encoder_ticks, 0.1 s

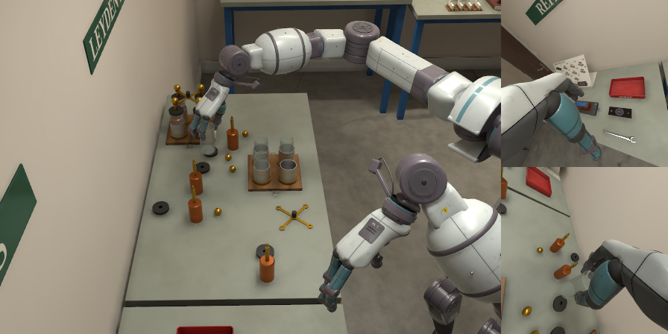R joints 100 99 -68 83 102 -54 -35, 583 -843 213, 5 -21 -98, 98 22 0, 43, tips 22 26 153, 30 89 155, 6 89 154. L joints 112 16 -49 97 46 -113 55, 777 -31 402, 0 0 -100, -100 0 0, 119, tips 22 14 152, 30 -130 154, 6 -130 154. Torso joints 393. Base. Camera 1322 351 1243, -46 -60 -65, -79 62 -1
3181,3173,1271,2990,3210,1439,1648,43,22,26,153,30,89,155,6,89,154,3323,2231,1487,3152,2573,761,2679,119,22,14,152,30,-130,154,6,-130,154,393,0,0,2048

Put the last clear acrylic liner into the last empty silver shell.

3191,3245,1257,3103,3215,1444,1694,28,23,42,150,30,78,153,6,83,153,3322,2232,1486,3153,2573,762,2679,119,22,14,152,30,-130,154,6,-130,154,394,0,0,2048
